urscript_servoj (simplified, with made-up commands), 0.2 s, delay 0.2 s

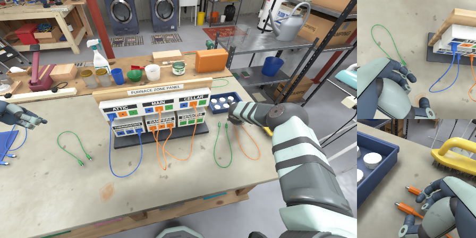R joints 95 27 30 61 40 10 60, 648 -408 25, 54 15 -83, -1 -98 -19, 15, tips 14 20 90, 14 58 91, 6 36 62, -8 34 55. L joints 151 15 -44 87 -68 -51 69, 461 330 351, -20 -80 -57, -58 -38 72, 19, tips 14 -17 90, 14 -62 91, 5 -36 63, -8 -34 56. Torso joints 832. Base. Head -8 49. Camera 133 -11 682, 65 -10 -75, -15 -99 0
right: servoj([1.6666, 0.4641, 0.5282, 1.0572, 0.7008, 0.1829, 1.0451])
right: rq_move(209)
right: set_thumb([0.014, 0.020, 0.090])
right: set_index([0.014, 0.058, 0.091])
right: set_middle([0.006, 0.036, 0.062])
right: set_ring([-0.008, 0.034, 0.055])
left: servoj([2.6360, 0.2592, -0.7709, 1.5167, -1.1825, -0.8951, 1.2027])
left: rq_move(195)
left: set_thumb([0.014, -0.017, 0.090])
left: set_index([0.014, -0.062, 0.091])
left: set_middle([0.005, -0.036, 0.063])
left: set_ring([-0.008, -0.034, 0.056])
set_torso([0.832])
set_base([0.000, 0.000, 0.0000])
set_head([-0.1465, 0.8495])

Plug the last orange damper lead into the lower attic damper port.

right: servoj([1.6310, 0.4460, 0.5226, 1.0064, 0.6756, 0.1742, 1.0284])
right: rq_move(212)
right: set_thumb([0.014, 0.021, 0.090])
right: set_index([0.014, 0.058, 0.092])
right: set_middle([0.004, 0.036, 0.062])
right: set_ring([-0.008, 0.034, 0.056])
left: rq_move(194)
set_base([0.000, 0.000, -0.0002])
